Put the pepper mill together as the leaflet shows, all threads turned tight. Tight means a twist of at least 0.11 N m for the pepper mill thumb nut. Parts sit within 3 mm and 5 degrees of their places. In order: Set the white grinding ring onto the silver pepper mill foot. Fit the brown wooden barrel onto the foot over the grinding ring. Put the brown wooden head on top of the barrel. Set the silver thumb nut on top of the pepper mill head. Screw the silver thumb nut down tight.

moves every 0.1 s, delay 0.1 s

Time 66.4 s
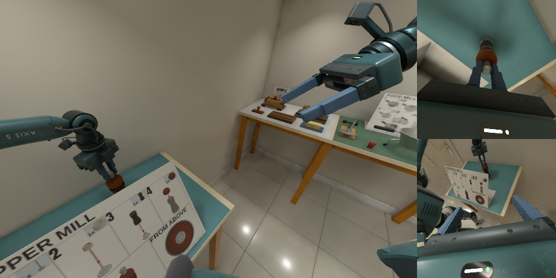C534 R543526321421561509516507598110e623550282 L412598338501600500522500598021e383527270

L500501500500522500500
L500501500500542500500
L500501500500553500500
L500502500500555500500e499502499
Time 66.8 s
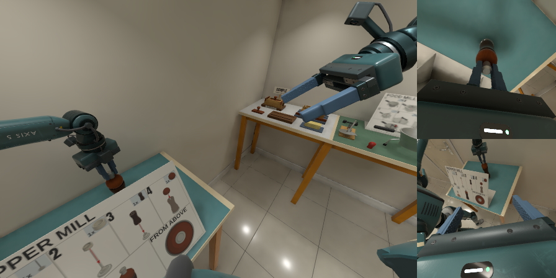C534 R543526321421560509516507598110e623550282 L412598338500600500550500587021e382528270

L500502500500555500500
L500503500500555500500
L500503500500556500500
L500504500500555500500
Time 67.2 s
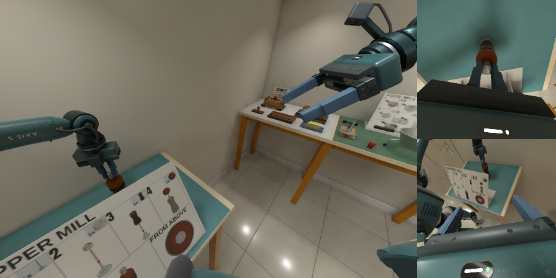C534 R543526321421560509516507598110e623550282 L412598338500600500597500526021e382529270

L500504500500555500500e500503501
L500505500500556499500e499502499
L500505500500556500500
L500505500500555500500
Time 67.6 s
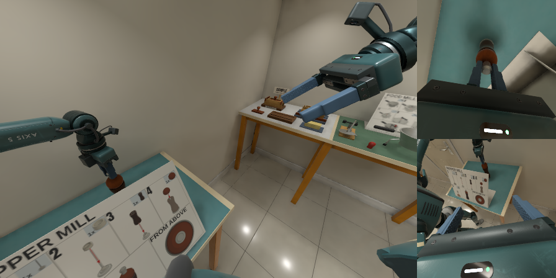C534 R543526321421560509516507598110e623550283 L411598338500600500586500449021e382530270

L500505500499555500500
L500505500499556500500
L500505500499556500500
L500505499499555500500e500502500
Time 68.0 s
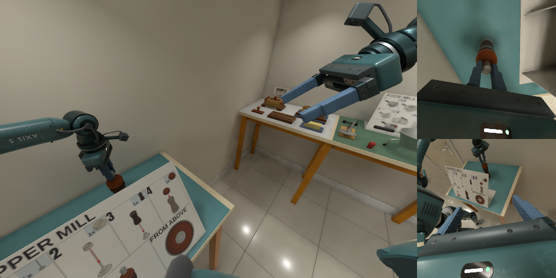C534 R543527321421560509516507598110e623550283 L411599338500600501524501403021e381532270

L500505499499555500500e500501500
L500505500499556500500e500502500
L500505500499555500500e500502500
L500505499499555500500
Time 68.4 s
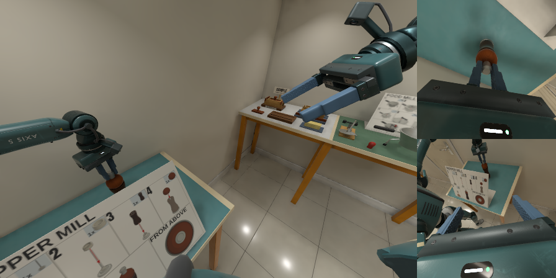C534 R543526321421560509516507598110e622550283 L411598338500600501448501415021e381532270

L500505499499556500500
L500505499499556500500
L500505499499555500500
L500504500499551500510
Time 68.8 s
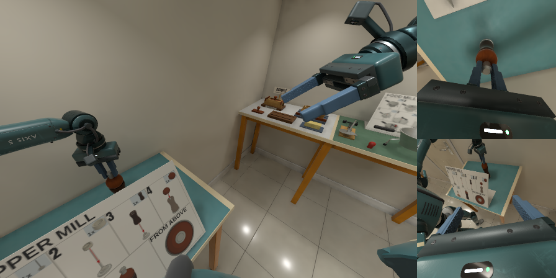C534 R543526321421560509516507598110e622550283 L412598338500600501402501478021e381533269

L500504500499534500508
L500503500
hold
hold
